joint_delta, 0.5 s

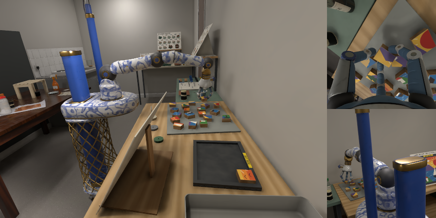R joints -5 73 -6 30 20 80 78, 700 98 72, -6 24 -97, 19 -95 -25, 37, tips 0 -23 145, 26 11 146, -25 11 146. Torso joints 589. Base. Camera 523 -1122 448, -9 93 -35, 100 7 -6

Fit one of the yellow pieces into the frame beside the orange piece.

R523493523506425579137485t500501500i491498497m508498497 B500500500
